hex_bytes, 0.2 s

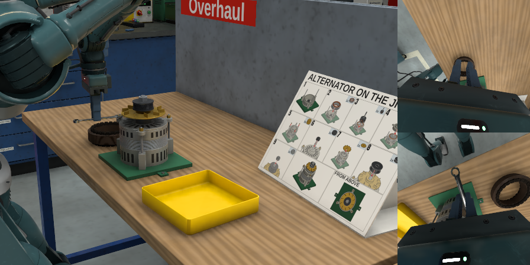R -282 412 1401, 1 100 -2, -40 2 92, 9. L -315 290 1718, -1 100 -1, 100 1 3, 14. Base. Camera 547, 0 31 95, 100 -1 0

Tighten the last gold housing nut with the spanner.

7FE87A8008027F69C9FFF800800800800800800DF8800800800
